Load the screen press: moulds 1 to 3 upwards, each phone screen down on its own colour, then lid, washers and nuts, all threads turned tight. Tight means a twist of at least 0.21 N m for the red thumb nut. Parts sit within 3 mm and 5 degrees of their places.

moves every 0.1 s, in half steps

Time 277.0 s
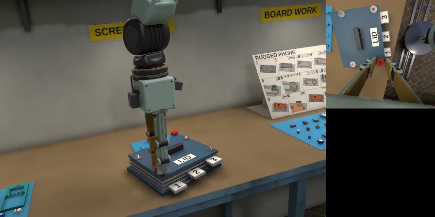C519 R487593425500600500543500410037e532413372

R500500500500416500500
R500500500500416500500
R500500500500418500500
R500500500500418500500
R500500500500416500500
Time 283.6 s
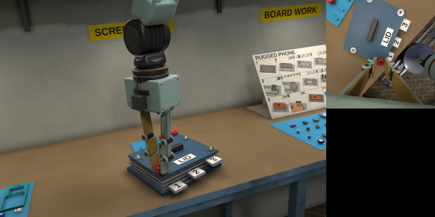C519 R487593425500600500572500430029e532413372

R501500501499584499500
R500500500500584500500
R500500500500584500500
R501500499500584500500
R501500501499584499500
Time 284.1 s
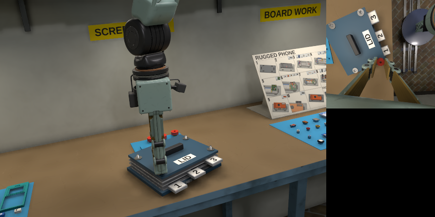C519 R487593425500600500504500400029e532413372

R501500501500584500500
R501500501500584500500
R501500499500580500500
R500500500499554499500
hold
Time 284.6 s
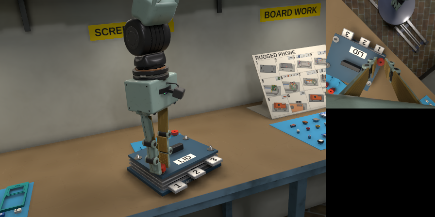C519 R487593425500600500441500420029e532413372

hold
hold
R503500500500500500508
hold
R500500500
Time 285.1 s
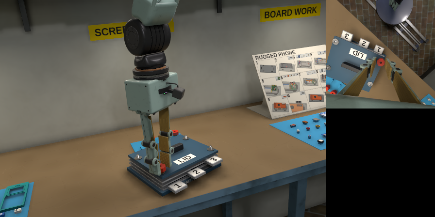C519 R487593425500600500439500421037e532413372

hold
R500500500500484500500
R500500500500452500500
R500500500500426500500
R500500500500416500500
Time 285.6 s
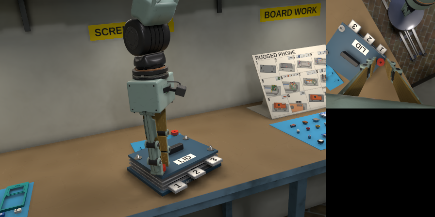C519 R487593425500600500472500404037e532413372

R500500500500416500500
R500500500500416500500
R500500500500416500500
R500500500500416500500
R500500500500416500500
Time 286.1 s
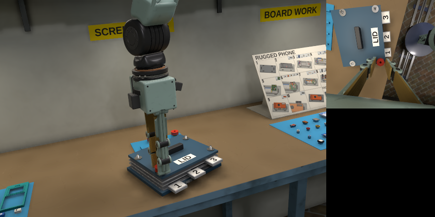C519 R487593425500600500546500411037e531413372

R500500500500416500500
R500500500500416500500
R500500500500418500500
R500500500500418500500
R500500500500416500500
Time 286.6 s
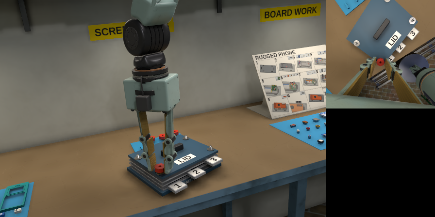C519 R487593425500600500594500466037e531413372

R500500500500416500500
R500500500500416500500
R500500500500416500500
R500500500500416500500
R500500500500418500500
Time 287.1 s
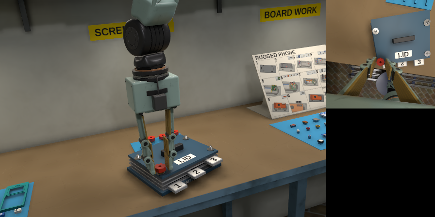C519 R487593425500600500591500540037e532413372

R500500500500416500500
R500500500500416500500
R500500500500416500500
R500500500500418500500
R500500500500416500500
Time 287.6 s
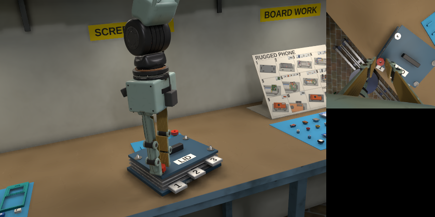C519 R487593425500600500539500592037e532413372

R500500500500416500500
R500500500500416500500
R500500500500416500500
R500500500500416500500
R500500500500416500500
